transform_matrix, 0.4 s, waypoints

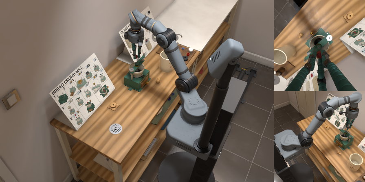R 571 -204 236, 0 -1 -100, 0 100 -1, 20. Base. Camera -157 994 1423, 35 -58 -74, -86 -52 0
matrix: -1.000 -0.002 -0.001 0.571 -0.002 1.000 -0.008 -0.204 0.001 -0.008 -1.000 0.236; gripper: 0.020
base: 0.000 0.000 0.000

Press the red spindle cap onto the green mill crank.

matrix: -1.000 -0.001 -0.012 0.562 -0.001 1.000 0.003 -0.198 0.012 0.003 -1.000 0.219; gripper: 0.010
base: 0.000 0.000 -0.001
